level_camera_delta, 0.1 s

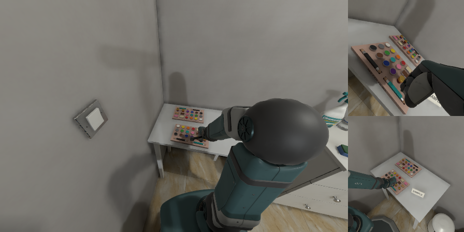R 168 626 449, 0 100 0, 8 0 100, 0, tips 24 46 82, 17 49 125, 6 44 76. Base. Camera 687, 0 68 73, 100 0 0

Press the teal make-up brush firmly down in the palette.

R500510500500500500500t498499499i500497499m500500499 B500500500
